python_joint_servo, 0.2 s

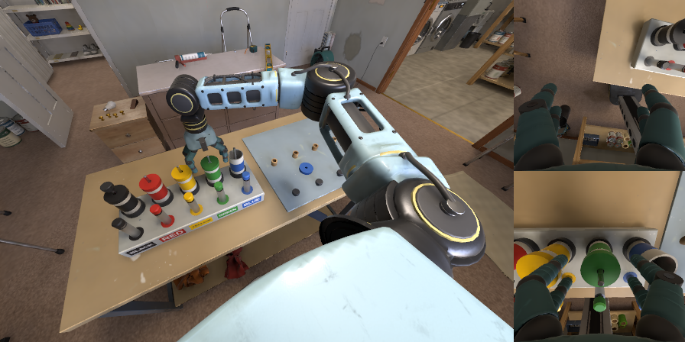R joints 97 34 -97 90 95 -87 156, 508 -130 172, -1 -1 -100, -17 -99 1, 85, tips 19 -51 131, 19 50 131, -19 51 131, -19 -50 131. L joints -15 130 20 98 -52 85 -71, 442 362 323, 0 0 -100, 0 -100 0, 112, tips 19 66 131, 19 -66 131, -19 -66 131, -19 66 131. Torso joints 718. Base. Head -35 52. Camera 115 -43 591, 50 -36 -79, -58 -81 0
right.servo_j([1.686, 0.586, -1.699, 1.571, 1.663, -1.515, 2.719])
right.gripper.move(0.085)
right.move_thumb(0.019, -0.051, 0.131)
right.move_index(0.019, 0.050, 0.131)
right.move_middle(-0.019, 0.051, 0.131)
right.move_ring(-0.019, -0.050, 0.131)
left.servo_j([-0.269, 2.267, 0.345, 1.719, -0.909, 1.479, -1.236])
left.gripper.move(0.112)
left.move_thumb(0.019, 0.066, 0.131)
left.move_index(0.019, -0.066, 0.131)
left.move_middle(-0.019, -0.066, 0.131)
left.move_ring(-0.019, 0.066, 0.131)
torso.move(0.718)
base.move(0.000, 0.000, 0.000)
head.move(-0.619, 0.906)

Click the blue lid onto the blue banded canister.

right.servo_j([1.741, 0.612, -1.658, 1.593, 1.707, -1.587, 2.719])
right.gripper.move(0.086)
right.move_index(0.019, 0.051, 0.131)
right.move_middle(-0.019, 0.052, 0.131)
right.move_ring(-0.019, -0.052, 0.131)
left.servo_j([-0.268, 2.266, 0.345, 1.720, -0.910, 1.479, -1.235])
